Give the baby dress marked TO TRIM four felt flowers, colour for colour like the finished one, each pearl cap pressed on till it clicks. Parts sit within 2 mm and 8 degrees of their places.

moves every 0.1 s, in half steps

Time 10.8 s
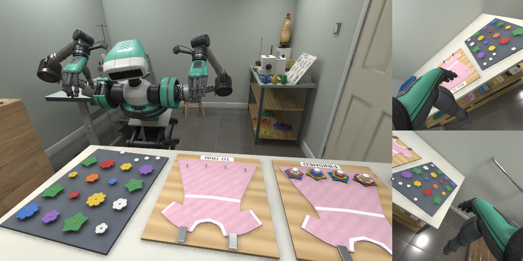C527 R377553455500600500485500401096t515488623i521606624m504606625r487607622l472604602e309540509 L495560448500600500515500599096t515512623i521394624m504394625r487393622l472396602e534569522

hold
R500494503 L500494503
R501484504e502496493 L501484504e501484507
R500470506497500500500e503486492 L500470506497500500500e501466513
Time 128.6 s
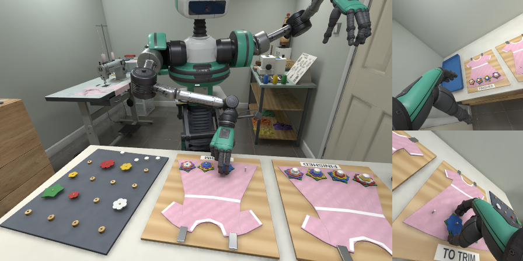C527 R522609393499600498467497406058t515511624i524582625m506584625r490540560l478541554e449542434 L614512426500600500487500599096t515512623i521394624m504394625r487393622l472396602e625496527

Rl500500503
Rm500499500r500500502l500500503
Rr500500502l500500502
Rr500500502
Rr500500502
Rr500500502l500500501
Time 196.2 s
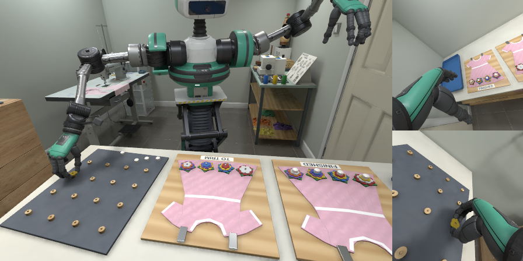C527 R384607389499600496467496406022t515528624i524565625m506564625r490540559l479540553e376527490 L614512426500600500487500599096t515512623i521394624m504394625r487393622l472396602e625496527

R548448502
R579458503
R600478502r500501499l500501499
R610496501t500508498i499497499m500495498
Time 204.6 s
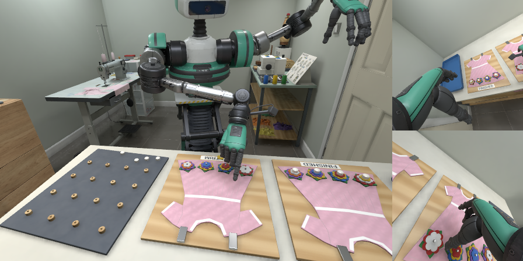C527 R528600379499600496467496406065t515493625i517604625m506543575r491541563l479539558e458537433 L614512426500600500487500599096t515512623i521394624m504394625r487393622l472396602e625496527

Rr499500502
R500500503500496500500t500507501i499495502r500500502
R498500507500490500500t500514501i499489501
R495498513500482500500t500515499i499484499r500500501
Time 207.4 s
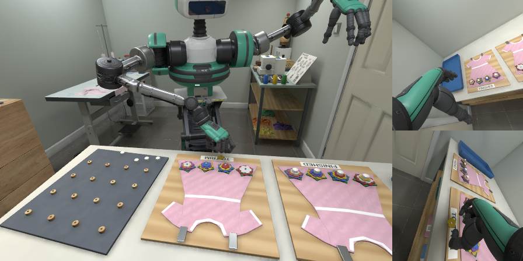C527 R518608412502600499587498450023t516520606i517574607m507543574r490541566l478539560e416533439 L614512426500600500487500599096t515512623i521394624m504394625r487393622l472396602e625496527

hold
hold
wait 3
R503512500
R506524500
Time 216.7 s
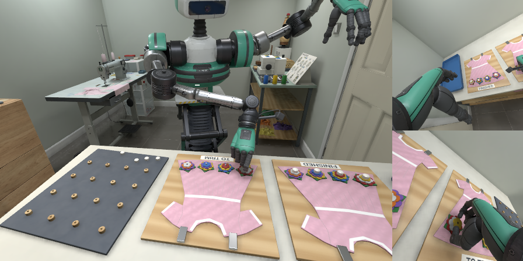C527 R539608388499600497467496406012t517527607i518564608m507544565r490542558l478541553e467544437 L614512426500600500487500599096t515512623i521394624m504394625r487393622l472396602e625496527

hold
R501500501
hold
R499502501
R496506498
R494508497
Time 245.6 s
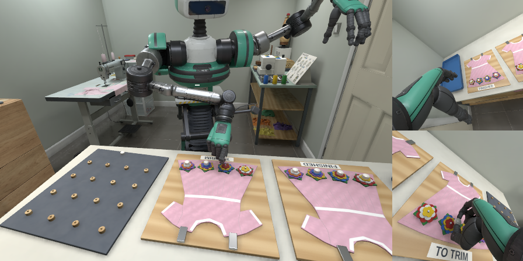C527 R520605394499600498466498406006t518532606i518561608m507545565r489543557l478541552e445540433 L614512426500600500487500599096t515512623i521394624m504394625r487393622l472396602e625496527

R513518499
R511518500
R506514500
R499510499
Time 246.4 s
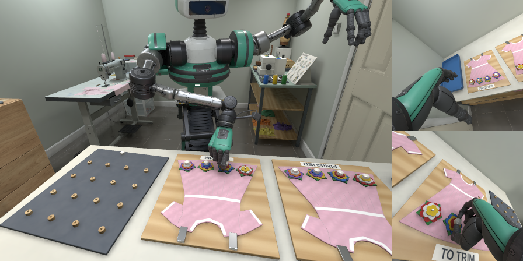C527 R520610393499600498466498406006t518532606i518561608m507545565r489543557l478541552e447542434 L614512426500600500487500599096t515512623i521394624m504394625r487393622l472396602e625496527

hold
hold
hold
Rt500502499i500497499
Rt500501500i500499500
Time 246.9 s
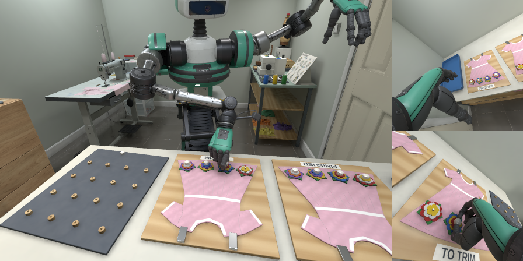C527 R521610393499600498466498406006t518532606i518561608m507545565r489543557l478541552e448542434 L614512426500600500487500599096t515512623i521394624m504394625r487393622l472396602e625496527

Rt500499500i500501500
Rt500498500
Rt500497500i500502499
Rt500497501i500502500
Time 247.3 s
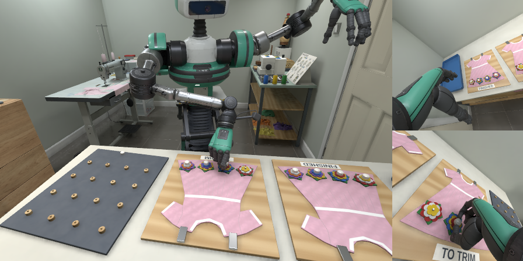C527 R521610393499600498467498406009t518530607i518563608m507545565r489543557l478541552e448542434 L614512426500600500487500599096t515512623i521394624m504394625r487393622l472396602e625496527

Rt500497500i500503500
Rt500499500m500499504r500500502l500499502
Rm500499506r501497504l501498503
Ri499501500m500499507l501499505
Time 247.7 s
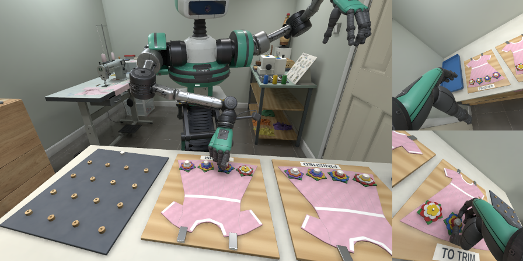C527 R521610393499600498467498406012t518528607i518565608m507544569r490541560l478539554e448542434 L614512426500600500487500599096t515512623i521394624m504394625r487393622l472396602e625496527

Rm500500505r500499502
Rm499500504r500500502l500499503
Rr500500502l500500502
Rl500500502
R496490501r500500502
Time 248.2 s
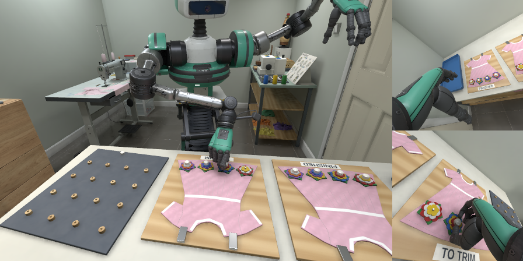C527 R521610393499600498467498406012t518528607i517566608m506543574r490540563l478539558e448542434 L614512426500600500487500599096t515512623i521394624m504394625r487393622l472396602e625496527

R491470503r500500502l500500501
R469462507500496500500r500500502
R433470519500488500500r500500502
R403486528500484500500
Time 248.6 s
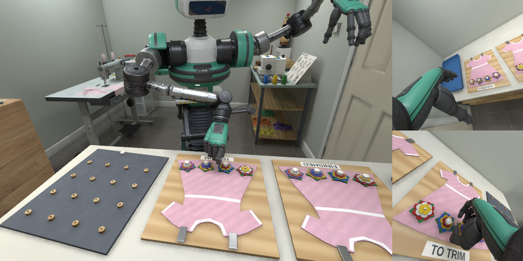C527 R514604395499600498470497405012t518528607i517566608m506543574r490540565l478539559e439539433 L615512426500600500487500599096t515512623i521394624m504394625r487393622l472396602e625496527

R390492532500482500500
R387498531500482500500
R387500531503482500500
R390500532501482501500
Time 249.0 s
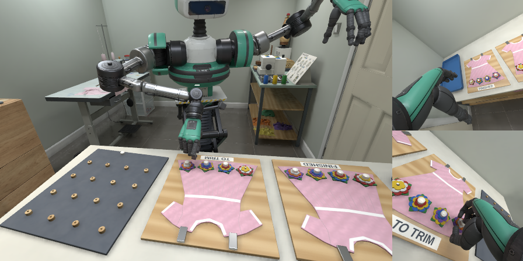C527 R495604401500600497480497402012t518528607i517566608m506543574r490540566l478539559e414535440 L614512426500600500487500599096t515512623i521394624m504394625r487393622l472396602e625496527

R390500532500482500500
R390500532500482500500
R387500531501484501500
R389500530501484501500
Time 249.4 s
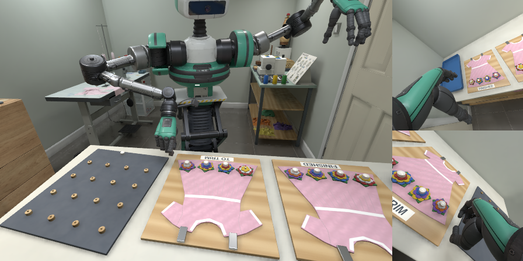C527 R473604408500600497493497400012t518528607i517566608m506543574r490540566l478539559e392532458 L614512426500600500487500599096t515512623i521394624m504394625r487393622l472396602e625496527

R389500530500482500500
R389500530500482500500
R386500530500482500500
R386500530500484500500
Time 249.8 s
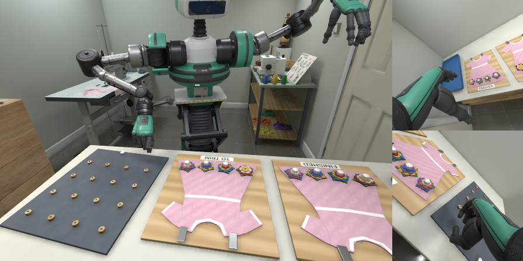C527 R447604415500600498507498400012t518528607i517566608m506543574r490540566l478539559e377528485 L614512426500600500487500599096t515512623i521394624m504394625r487393622l472396602e625496527

R387500531500484500500
R389504530500484500500e491484626
R390510529500484500500
R407518524500488500500
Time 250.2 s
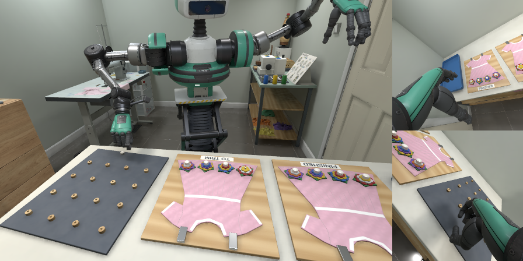C527 R425605421501600498519497402012t518528607i517566608m506543574r490540566l478539559e375524511 L614512426500600500487500599096t515512623i521394624m504394625r487393622l472396602e625496527

R431526517
R461524511
R483514505
hold
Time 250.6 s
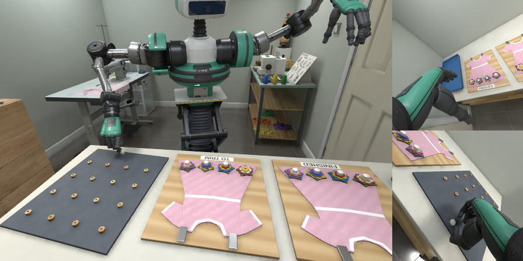C527 R415609424501600498521498402012t518528607i517566608m506543574r490540566l478539559e375522516 L614512426500600500487500599096t515512623i521394624m504394625r487393622l472396602e625496527

hold
hold
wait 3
R504514496
R507528493
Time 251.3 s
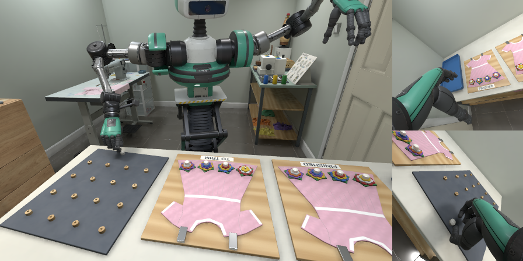C527 R415609424501600498521498402012t518528607i517566608m506543574r490540566l478539559e375522515 L614512426500600500487500599096t515512623i521394624m504394625r487393622l472396602e625496527

R506532495
R503524497
R500512500
R500504500
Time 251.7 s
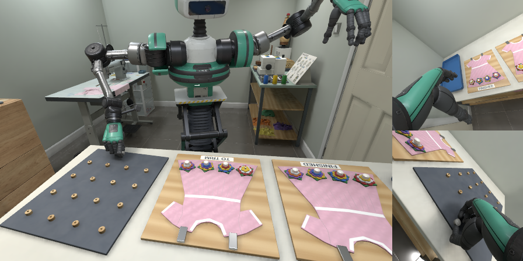C527 R416615423501600498521498402012t518528607i517566608m506543574r490540566l478539559e375524511 L614512426500600500487500599096t515512623i521394624m504394625r487393622l472396602e625496527

hold
R500500500
hold
Rt500505500i501495500
hold
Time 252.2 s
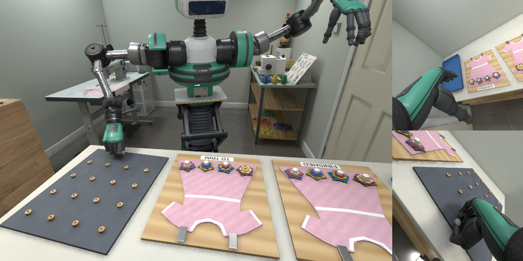C527 R416615423501600498521498402011t518529607i517565608m506543574r490540566l478539559e375524511 L614512426500600500487500599096t515512623i521394624m504394625r487393622l472396602e625496527

Ri501495500
Rt500501500
Rt500499499i500498499
Rt500501498i500496498m501500497r500500497l501501498
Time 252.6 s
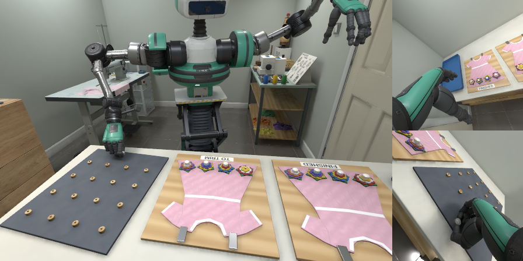C527 R416615423501600498521498402007t518531607i518562608m506543574r490540566l478539559e375524511 L614512426500600500487500599096t515512623i521394624m504394625r487393622l472396602e625496527

hold
Rt500504498i500496498m500500497l501501497
Ri501496499m500500497r500500497
Rm500500497l500500498
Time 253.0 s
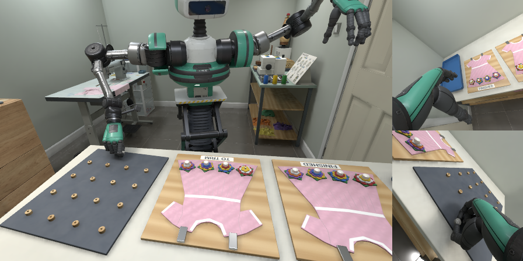C527 R416615423501600498521498402005t518532606i518561608m506544570r490540562l479540556e375524511 L614512426500600500487500599096t515512623i521394624m504394625r487393622l472396602e625496527

R500500500t500503499m500500497r500500497l500500498
R500496500m500500497r500500497l500500498
R500478500
R506456500i500495498m500500497r500501498l500501498
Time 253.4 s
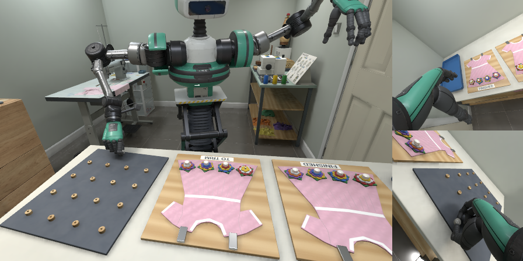C527 R416612423500600498521498402005t518532606i518561608m506544566r491540559l479540554e375523512 L614512426500600500487500599096t515512623i521394624m504394625r487393622l472396602e625496527

R531444493500504500500
R564448484500508500500
R594466475500512500500m500501499r499501499
R610486468500514500500
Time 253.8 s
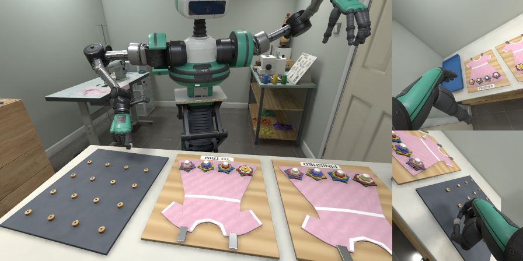C527 R430604420500600498515498401005t518532606i518561608m506544564r490541558l479541553e375524508 L614512426500600500487500599096t515512623i521394624m504394625r487393622l472396602e625496527

R617498467500514500500
R619500469500516500500
R617500470500516500500e543520353
R616500469500516500500e557512353
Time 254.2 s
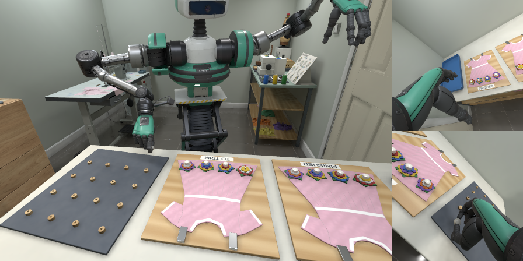C527 R451604414500600498505498400005t518532606i518561608m506545564r490541558l478541552e379529480 L614512426500600500487500599096t515512623i521394624m504394625r487393622l472396602e625496527

R616500469500516500500
R617500470500516500500
R618500472500516500500
R619498469500514500500
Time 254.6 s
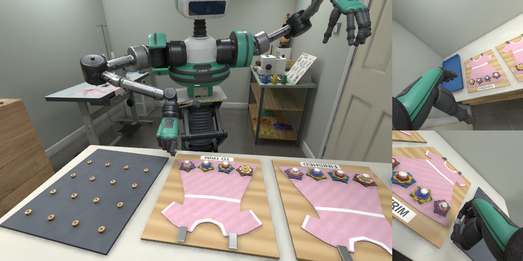C527 R477604406500600498492498400005t518532606i518561608m506545564r490541558l478541552e396532453 L614512426500600500487500599096t515512623i521394624m504394625r487393622l472396602e625496527

R619500469500514500500
R617500470500514500500
R617500470500516500500
R617498470499516499500
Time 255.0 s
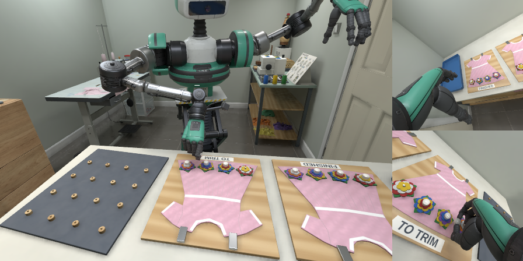C527 R498604400499600498483498401005t518532606i518561608m506545564r490541558l478541552e420536438 L614512426500600500487500599096t515512623i521394624m504394625r487393622l472396602e625496527

R617498470499514499500
R617500470500514500500
R617500470500514500500
R611500473499514499500
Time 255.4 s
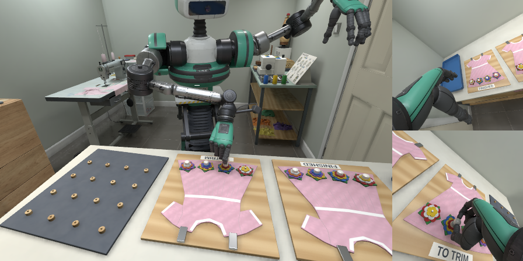C527 R524604393499600499472499404005t518532606i518561608m506545564r490541558l478541552e446539433 L614512426500600500487500599096t515512623i521394624m504394625r487393622l472396602e625496527

R590498476499512499500
R566498482499508499500
R534498490499504499500
hold
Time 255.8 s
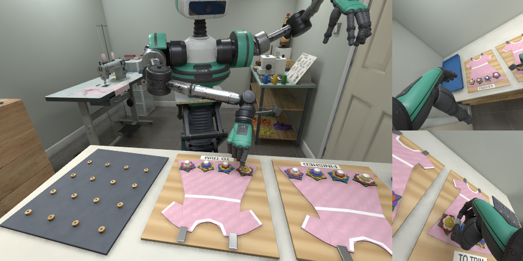C527 R536604390499600499466498406005t518532606i518561608m506545564r490541558l478541552e463540434 L615512426500600500487500599096t515512623i521394624m504394625r487393622l472396602e625496527

hold
R497500500
hold
hold
Rt500502500i501495497r500501500
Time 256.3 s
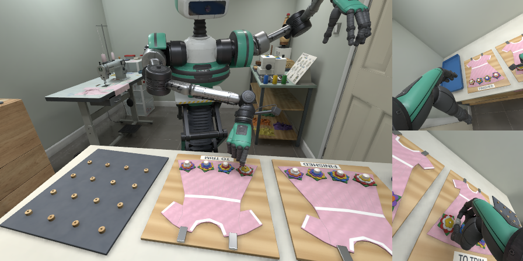C527 R536604390500600498467498406005t518532606i518561608m506545564r490541558l478541552e462540434 L614512426500600500487500599096t515512623i521394624m504394625r487393622l472396602e625496527

hold
hold
hold
hold
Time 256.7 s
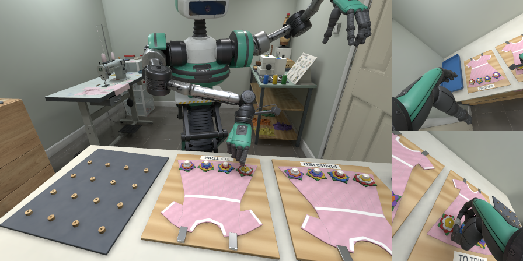C527 R536604390500600498467498406006t518532607i518560608m506545564r490542558l478541552e462540434 L614512426500600500487500599096t515512623i521394624m504394625r487393622l472396602e625496527

R504506499
R511514498
R514518498
R513518499
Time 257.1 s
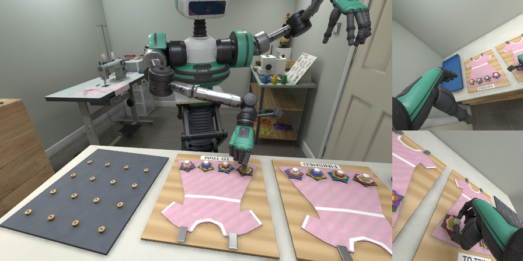C527 R537606389500600498467498406006t518532607i518560608m506545564r490542558l478541552e465541435 L614512426500600500487500599096t515512623i521394624m504394625r487393622l472396602e625496527

R504514499
R499510499
R494506497
R496506498
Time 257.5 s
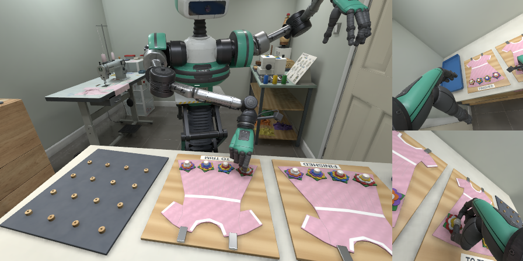C527 R538609389500600498467498406006t518532607i518560608m506545564r490542558l478541552e466542436 L614512426500600500487500599096t515512623i521394624m504394625r487393622l472396602e625496527

R496506498
R500506500
hold
hold
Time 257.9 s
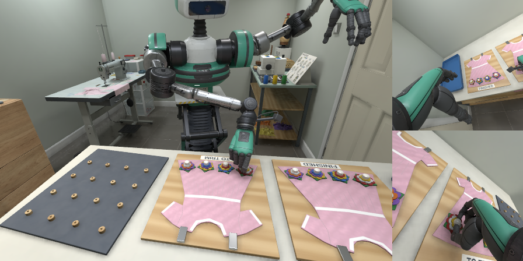C527 R538610389500600498467498406006t518532607i518560608m506545564r490542558l478541552e466542436 L614512426500600500487500599096t515512623i521394624m504394625r487393622l472396602e625496527

Rt501503498i501496498
hold
hold
Rt500502499i500498499
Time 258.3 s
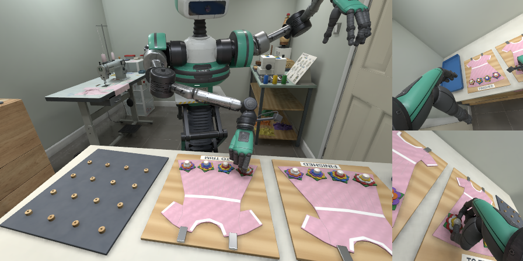C527 R537610389500600498467498406006t518532607i518560608m506545564r490542558l478541552e466542436 L614512426500600500487500599096t515512623i521394624m504394625r487393622l472396602e625496527

Rt499500500i499500500
Rt500499500i500501500
Rt500498501i500501500
Rt500497500i500502499
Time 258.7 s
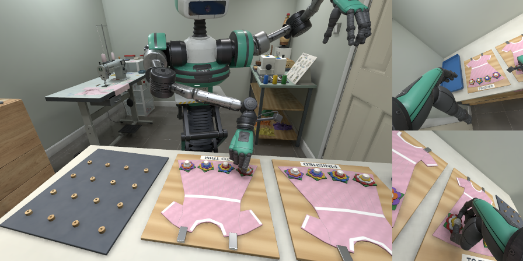C527 R538610389500600498467498406008t518530607i518562608m506545564r490542558l478541552e466542436 L614512426500600500487500599096t515512623i521394624m504394625r487393622l472396602e625496527

Rt500496500i500503500
hold
Rt500499500i500502500m500499505r500498503l500498502
Rm500500506r500497504l501498503
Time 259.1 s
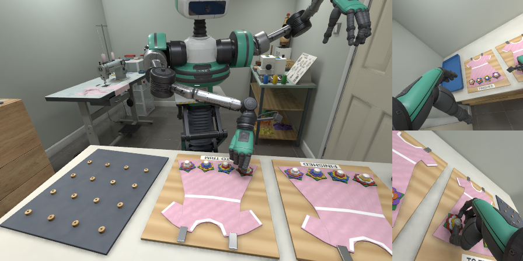C527 R538610389500600498467498406012t518527607i518565608m506544566r490541559l478540553e466542436 L614512426500600500487500599096t515512623i521394624m504394625r487393622l472396602e625496527

Rm500500506r500499507l501498503
Rm500500506r500500505l501499503
Rt499501499
Rr500500502l500500502
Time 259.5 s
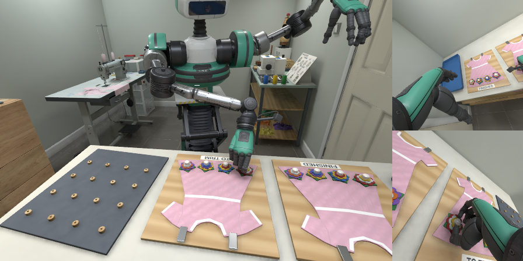C527 R538610389500600498467498406012t518528607i518565608m506544573r490540565l479539557e466542436 L614512426500600500487500599096t515512623i521394624m504394625r487393622l472396602e625496527

Rl500500502
Lt517491502i501493497m500497500
Lt548461497i502480490m500484497r499493498l499498499
Rl500501501 Lt560431479i504471482m500471491r498479491l496494496
Lt540411459i505468475m500462481r496474486l492488490
